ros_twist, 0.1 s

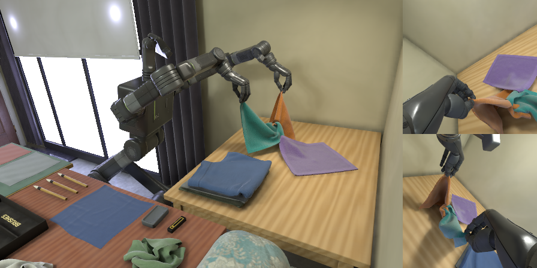R 532 31 1043, 4 0 -100, 99 10 4, 0, tips 16 47 121, 21 58 127, 3 54 125, -13 49 122, -28 50 109. L 685 222 1041, 2 -1 -100, -100 -1 -2, 0, tips 15 -47 121, 22 -57 126, 3 -53 124, -12 -49 122, -27 -51 109. Base. Camera 877 -1158 1413, -39 83 -40, 91 40 -7

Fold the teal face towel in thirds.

right_twist: {linear: {x: -0.083, y: 0.112, z: 0.000}, angular: {x: -0.01, y: 0.03, z: 0.09}}
right_gripper: {position: 0.000}
right_thumb: {thumb_x: 0.000, thumb_y: 0.000, thumb_z: 0.000}
right_index: {index_x: 0.000, index_y: 0.000, index_z: 0.000}
right_middle: {middle_x: 0.000, middle_y: 0.000, middle_z: 0.000}
right_ring: {ring_x: 0.000, ring_y: 0.000, ring_z: 0.000}
right_little: {little_x: 0.000, little_y: 0.000, little_z: 0.000}
left_twist: {linear: {x: 0.017, y: 0.072, z: 0.000}, angular: {x: 0.04, y: -0.06, z: 0.11}}
left_gripper: {position: 0.000}
left_thumb: {thumb_x: 0.000, thumb_y: 0.000, thumb_z: 0.000}
left_index: {index_x: 0.000, index_y: 0.000, index_z: 0.000}
left_middle: {middle_x: 0.000, middle_y: 0.000, middle_z: 0.000}
left_ring: {ring_x: 0.000, ring_y: 0.000, ring_z: 0.000}
left_little: {little_x: 0.000, little_y: 0.000, little_z: 0.000}
cmd_vel: {linear: {x: 0.000, y: 0.000}, angular: {z: 0.00}}
